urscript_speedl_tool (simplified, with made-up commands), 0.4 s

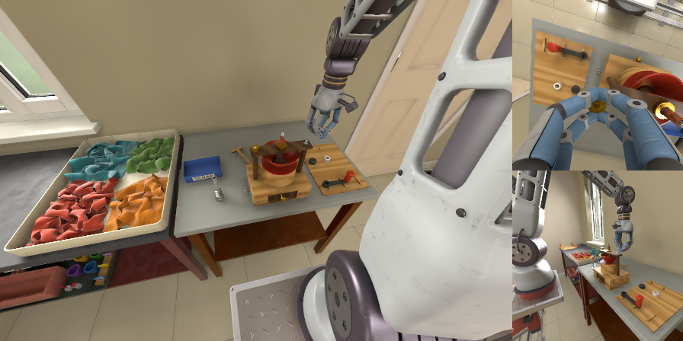R 207 337 487, 0 100 -1, -88 0 -48, 0, tips 20 -3 144, 18 3 144, -18 2 144, -18 -4 145. Camera 583, 0 73 68, 100 0 0

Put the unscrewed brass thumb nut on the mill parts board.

speedl(in_tool([0.005, -0.110, 0.089, 0.01, 0.00, 1.74]), a=5)
rq_move(255)
set_thumb([0.000, 0.000, 0.000])
set_index([0.000, 0.000, 0.000])
set_middle([0.000, 0.000, 0.000])
set_ring([0.000, 0.000, 0.000])
